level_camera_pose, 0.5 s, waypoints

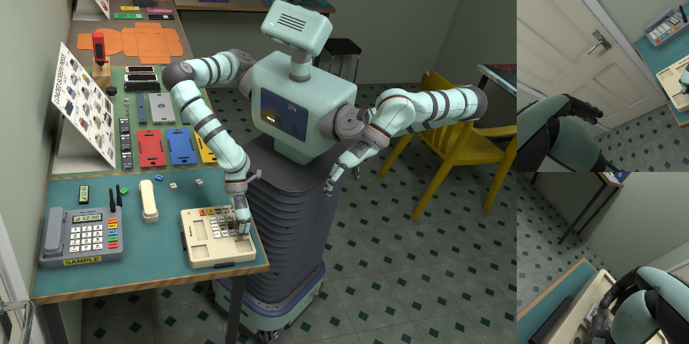R 53 893 874, 0 100 0, 27 0 -96, 3, tips 14 28 90, 15 50 91, 6 36 62. L 265 620 783, 0 100 0, 78 0 63, 81, tips 13 10 103, 18 -89 104, 3 -90 105. Base. Camera 933, 7 61 79, 99 -11 0
R513723468500600500527500404003t500500500i500500500m500500500 L566655446500600500578500563081t500500500i500500500m500500500 B500500500

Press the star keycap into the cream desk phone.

R513727469500600501527501404000t501510496i501490496m499500497
